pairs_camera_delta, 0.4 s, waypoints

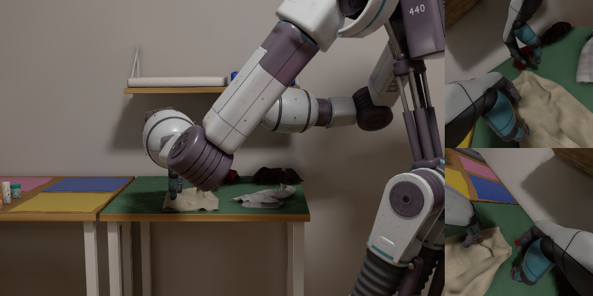R -33 82 2106, 1 99 14, -53 -12 84, 39, tips 21 28 153, 29 87 154, 6 87 154. L -146 130 1985, 1 99 15, -3 15 -99, 64, tips 21 -16 153, 30 -100 154, 6 -101 154. Base. Camera 1202, -1 -99 -14

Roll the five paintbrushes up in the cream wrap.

R: position x=+0 y=+0 z=+0 grip=-1 thumb thumb_x=+0 thumb_y=+0 thumb_z=+0 index index_x=+0 index_y=+1 index_z=+0 middle middle_x=+0 middle_y=+0 middle_z=+0 | L: position x=-3 y=+0 z=+0 rotation rx=+0.0 ry=-0.1 rz=+0.3 grip=-1 thumb thumb_x=+0 thumb_y=+0 thumb_z=+0 index index_x=+0 index_y=+0 index_z=+0 middle middle_x=+0 middle_y=+0 middle_z=+0 | base forward=+0 left=+0 turn_left=+0.0
